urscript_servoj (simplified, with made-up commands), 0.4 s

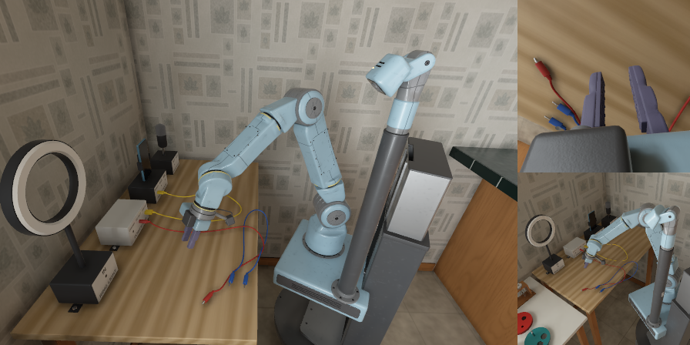R joints -30 18 27 111 -14 32 -14, 361 419 99, 18 40 -90, 91 -42 -1, 24. Torso joints 349. Base. Camera -25 825 631, 37 -79 -49, -89 -45 5
servoj([-0.5267, 0.3192, 0.4705, 1.9334, -0.2502, 0.5519, -0.2514])
rq_move(170)
set_torso([0.349])
set_base([0.000, 0.000, 0.0000])

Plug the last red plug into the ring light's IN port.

servoj([-0.5714, 0.3134, 0.5989, 2.0563, -0.2237, 0.4585, -0.3423])
set_base([0.000, 0.000, -0.0004])
